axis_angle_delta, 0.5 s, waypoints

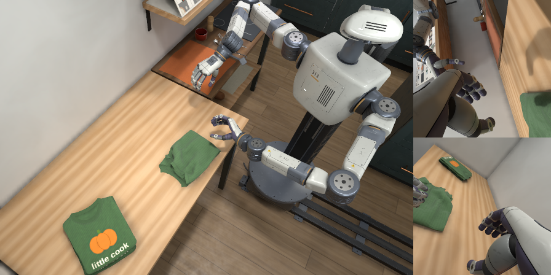R 453 -348 993, 26 1 -97, 96 5 26, 57, tips 15 10 125, 21 82 125, 4 83 125, -12 83 122, -28 85 109. L 523 -168 922, 61 -69 -40, 70 70 -14, 41, tips 15 -19 125, 21 -75 126, 4 -75 126, -13 -75 121, -28 -77 109. Base. Camera 1024 351 1917, -37 -42 -83, -81 59 7

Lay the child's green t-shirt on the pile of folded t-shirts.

right position: 0.0 0.0 0.0; gripper: 5.8; thumb: 0.0 0.0 0.0; index: 0.0 0.0 0.0; middle: 0.0 0.0 0.0; ring: 0.0 0.0 0.0; little: 0.0 0.0 0.0
left position: -0.4 -0.5 -0.5; rotation: 0.09 -0.68 -0.73 18.9; gripper: 4.2; thumb: 0.0 0.0 0.0; index: 0.0 0.0 0.0; middle: 0.0 0.1 0.0; little: 0.0 0.0 0.0
base: 0.0 0.0 0.0
